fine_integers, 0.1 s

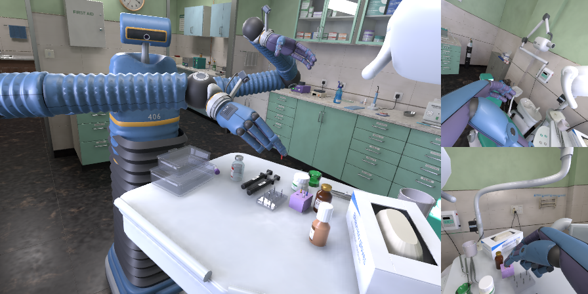R 867 -15 104, 52 60 -61, 84 -48 24, 0, tips 17 43 142, 15 56 142, 7 34 71, -10 36 57. L 582 317 282, 83 -37 -42, -36 -93 10, 116, tips 15 27 139, 23 -111 142, 6 -111 142, -11 -112 137. Camera 1226 -436 306, -75 55 -36, 56 82 8
86664,-1496,10370,-21898,-14433,-12470,0,1667,4346,14230,1471,5610,14206,677,3422,7106,-957,3616,5739,58209,31729,28196,24027,-3738,14984,11620,1508,2680,13882,2304,-11087,14218,602,-11086,14209,-1053,-11155,13745

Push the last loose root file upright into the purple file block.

90674,-1572,9098,-21571,-14647,-12524,0,1680,5516,13961,1688,4162,13690,729,3454,6817,-960,3619,5732,58155,31765,28183,24022,-3755,14998,11620,1508,2679,13882,2304,-11087,14218,601,-11086,14209,-1053,-11155,13745
